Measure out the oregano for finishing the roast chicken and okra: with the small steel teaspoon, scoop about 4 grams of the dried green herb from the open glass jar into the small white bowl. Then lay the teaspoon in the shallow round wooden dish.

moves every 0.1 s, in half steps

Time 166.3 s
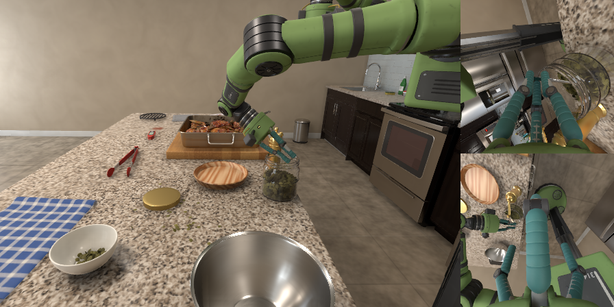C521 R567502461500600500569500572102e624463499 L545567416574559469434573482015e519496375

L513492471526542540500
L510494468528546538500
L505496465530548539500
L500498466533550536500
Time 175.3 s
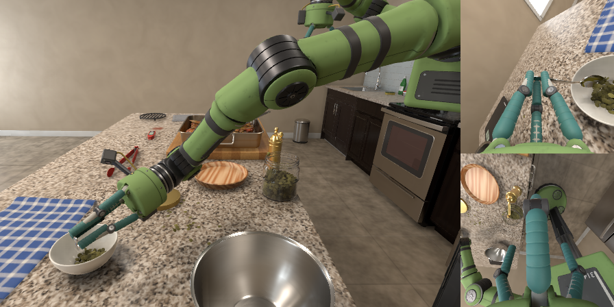C521 R567502461500600500569500572102e624463499 L442569332436520426432529567015e521508350

L482488513460554509500e512514462
L486490510469542508500e512508468
L488492508479532505500e507508477
L494496504486520503500e506506483
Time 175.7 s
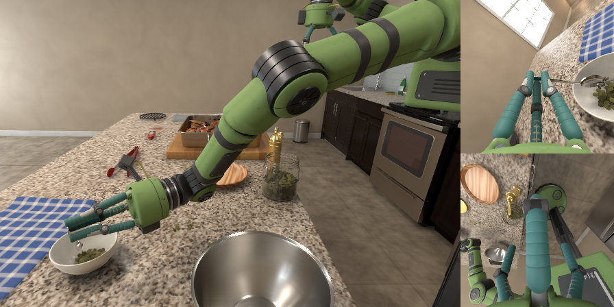C521 R568502461500600500569500572102e624463499 L439567333419504442448540576015e523510345

L497498503
hold
hold
hold
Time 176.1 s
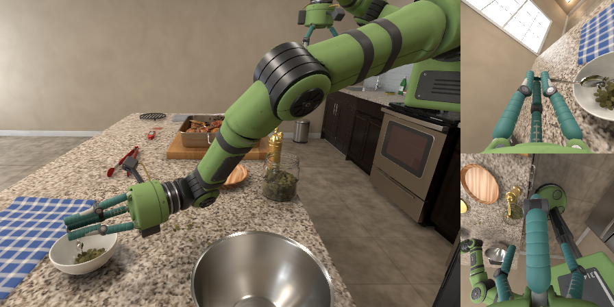C521 R568502461500600500569500572102e624463499 L439567334416502446452542577015e524510344

hold
hold
hold
hold
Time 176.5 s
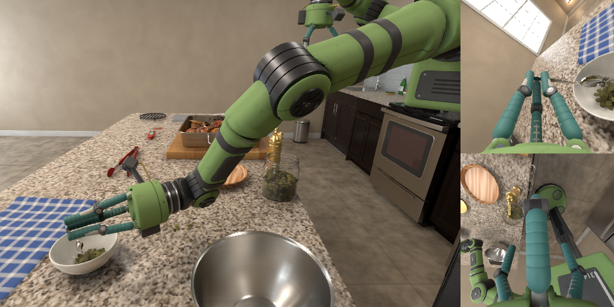C521 R568502461500600500569500572102e624463499 L439567333416502446452542577015e524510344

hold
L512488507505492498500
L527476514511484493500
L550454525520470486500
